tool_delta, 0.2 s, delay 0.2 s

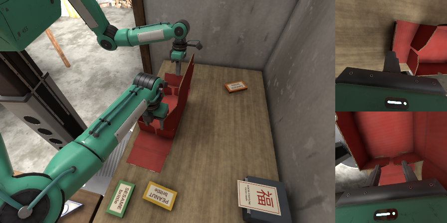R -69 551 379, 1 100 1, 95 -1 -32, 53. L 36 551 700, -5 98 -21, -31 -22 -92, 0. Base. Camera 633, -3 78 63, 100 3 0

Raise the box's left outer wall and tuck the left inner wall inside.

R497499514501499500503 L499536480503499500500
